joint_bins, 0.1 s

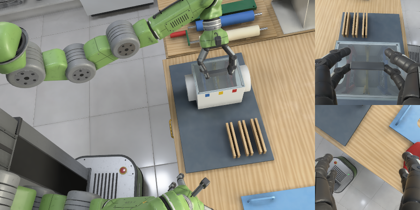R joints 7 9 81 38 131 158 162, 588 -181 158, 20 28 -94, 68 -73 -7, 126, tips 18 -74 147, 18 74 147, -18 74 147, -18 -74 147. L joints 20 60 29 16 97 -141 56, 688 245 170, 8 -64 -76, -99 -13 0, 63, tips 18 40 147, 18 -40 147, -18 -40 147, -18 40 147. Torso joints 661. Base. Camera 622 -341 1064, -14 46 -88, 99 1 -16

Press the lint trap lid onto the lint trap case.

128 128 128 128 128 128 128 255 128 128 128 128 128 128 128 128 128 128 128 128 128 128 126 129 127 129 127 133 128 130 128 128 126 128 128 126 128 128 129 128 128 128 128 128
